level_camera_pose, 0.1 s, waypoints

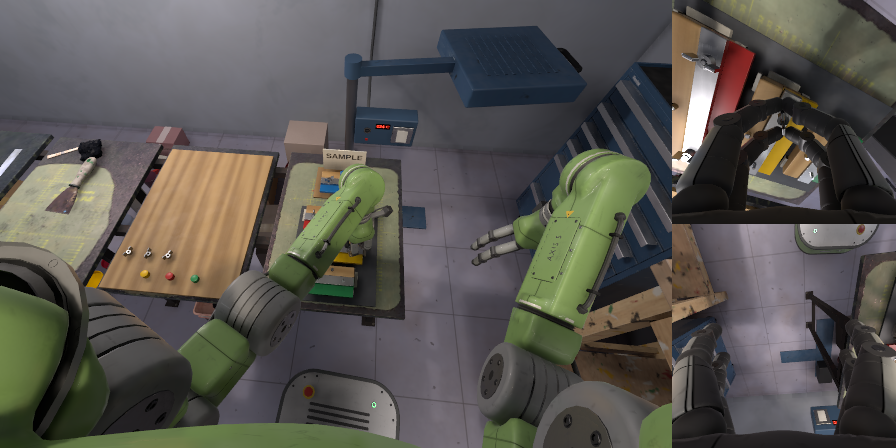R 374 578 273, 0 100 0, -99 0 17, 126, tips 18 -74 147, 18 74 147, -18 74 147, -18 -74 147. L 50 723 383, 0 100 0, 33 0 -94, 0, tips 19 4 146, 18 -8 146, -18 -7 146, -18 8 146. Base. Camera 782, 0 85 53, 100 0 0
R593644318500600500401500517126t500500500i500500500m500500500r500500500 L513681346500600500533500406000t500500500i500500500m500500500r500500500 B500500500

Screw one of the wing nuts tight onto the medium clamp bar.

L512682346t500494497i500508496m500507497r500492496
